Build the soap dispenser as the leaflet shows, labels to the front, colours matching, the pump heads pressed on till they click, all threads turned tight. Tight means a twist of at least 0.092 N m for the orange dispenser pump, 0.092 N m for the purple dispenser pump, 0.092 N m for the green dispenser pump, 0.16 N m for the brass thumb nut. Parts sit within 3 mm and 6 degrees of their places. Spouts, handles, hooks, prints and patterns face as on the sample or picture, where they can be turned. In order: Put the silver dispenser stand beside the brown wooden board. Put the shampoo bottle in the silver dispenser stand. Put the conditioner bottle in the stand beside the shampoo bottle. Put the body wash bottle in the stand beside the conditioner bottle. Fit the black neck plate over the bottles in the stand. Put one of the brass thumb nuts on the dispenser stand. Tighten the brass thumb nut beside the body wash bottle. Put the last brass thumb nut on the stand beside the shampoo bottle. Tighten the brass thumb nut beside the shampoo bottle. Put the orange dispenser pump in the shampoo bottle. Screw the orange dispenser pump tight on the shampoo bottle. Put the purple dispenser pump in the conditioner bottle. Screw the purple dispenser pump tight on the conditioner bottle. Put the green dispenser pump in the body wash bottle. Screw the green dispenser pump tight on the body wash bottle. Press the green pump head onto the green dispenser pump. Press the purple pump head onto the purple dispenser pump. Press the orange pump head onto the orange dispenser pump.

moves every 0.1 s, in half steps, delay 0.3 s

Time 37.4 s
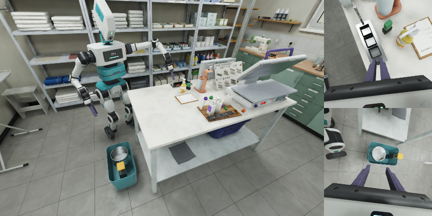C537 R344722504532593481535469412059e273658574 L537666601533594505513500401013e482587664

L501500502500502500540
L501500502500502500540
L501500502502500499540
L500500500500500500540
L500500500500500500529
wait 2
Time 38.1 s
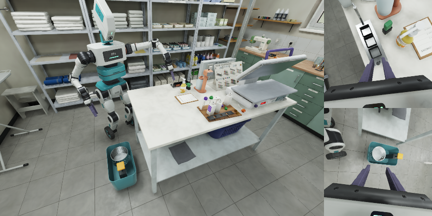C537 R344722504532593481535469412059e273658574 L537666601534594505513501401051e482587664

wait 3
L500502500
L509504504500496500500
L521504509500492500500
L533508514500488500500
L545510519500486500500
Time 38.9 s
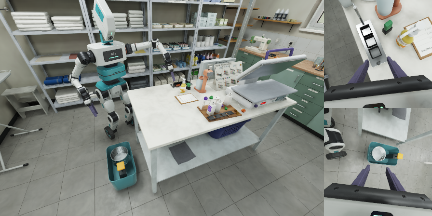C537 R344722504532593481535469412059e273658574 L538666601534594505514501401069e482588664

L550510521500484500500
L550510521500482500500
L547510520499484498500
L543510520501486497500
L535508515501488497500
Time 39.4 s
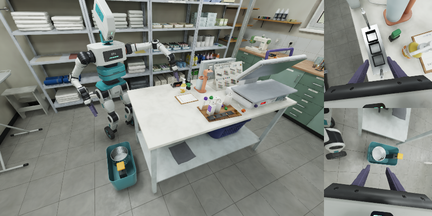C537 R344722504532593481535469412059e273658574 L551669607532594511530501405069e484590658

L524506510499492498500
L512502505500496500500
L503500501500498500500
hold
hold
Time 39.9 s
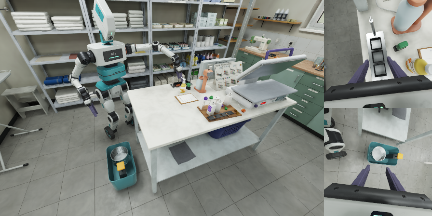C537 R344722504532593481535469412059e273658574 L558671610531594513537500407069e484593653

L504510503
L509522504
L512532505
L514538504
L515540506
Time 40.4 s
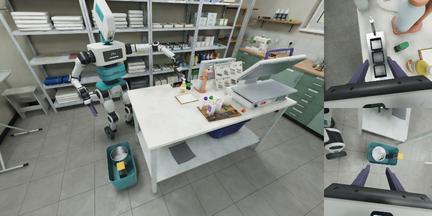C537 R344722504532593481535469412059e273658574 L558673610532594513538500407069e484594653

L515538506
L509532504
L505522502
L504510503
hold
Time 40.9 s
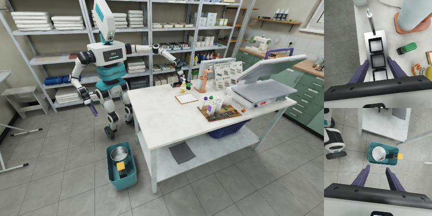C537 R344722504532593481535469412059e273658574 L562684612531594513538500407069e485600649

hold
L502500499500500500460
L502500499500500500460
L499500498500500500460
hold
L500498500499500498460
